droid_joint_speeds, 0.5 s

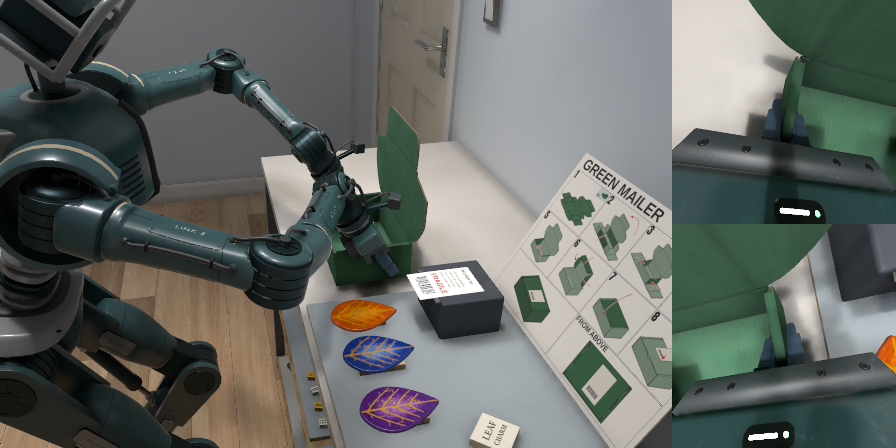R joints 76 23 -88 90 46 -75 73, 580 -63 815, 54 0 -84, 0 -100 0, 9. L joints 94 36 -112 98 55 -57 77, 576 157 816, 55 -1 -84, -1 -100 0, 9. Torso joints 310. Base. Camera 267 -1030 1479, 18 85 -49, 98 -21 0

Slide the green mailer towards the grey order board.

[-0.02, -0.01, -0.01, -0.02, -0.02, 0.01, 0.01, 0.67, -0.03, -0.01, -0.01, -0.02, -0.03, 0.02, 0.01, 1.00, 0.000, 0.000, 0.000, 0.000]
